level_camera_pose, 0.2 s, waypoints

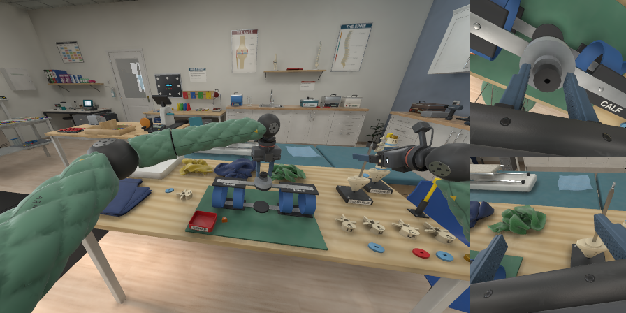R 497 222 521, -5 29 95, 98 -17 10, 110. L 125 343 584, 0 100 0, 99 0 11, 42. Base. Camera 537, 0 41 91, 100 0 0
R624555380495529595598483510110 L531586396500600500599500511042 B500500500

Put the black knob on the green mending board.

R624555380495529595598484510110 L531586396500600500594500465042
